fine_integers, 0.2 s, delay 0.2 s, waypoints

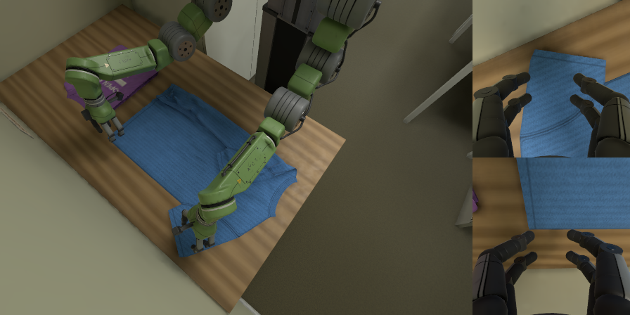R 633 -266 816, 21 1 -98, -6 100 0, 46, tips 18 -31 147, 18 31 147, -18 31 147, -18 -31 147. L 673 216 801, 35 -14 -93, -37 -93 0, 62, tips 18 39 147, 18 -38 147, -18 -39 147, -18 39 146. Base. Camera 663 369 1576, -32 -27 -91, -67 75 1
63311,-26637,81632,-902,29292,117,4599,1841,-3119,14652,1842,3080,14656,-1842,3084,14674,-1842,-3060,14686,67349,21618,80097,29631,-5633,5760,6180,1847,3936,14687,1842,-3844,14656,-1842,-3876,14676,-1842,3861,14634,0,0,0

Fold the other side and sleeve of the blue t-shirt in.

64184,-26796,80377,-901,29298,116,4691,1841,-3050,14664,1842,3104,14721,-1842,3116,14694,-1842,-3055,14706,69184,20240,79524,29630,-5631,5749,5711,1847,3705,14688,1842,-3740,14656,-1842,-3663,14676,-1842,3648,14635,-68,-3,1
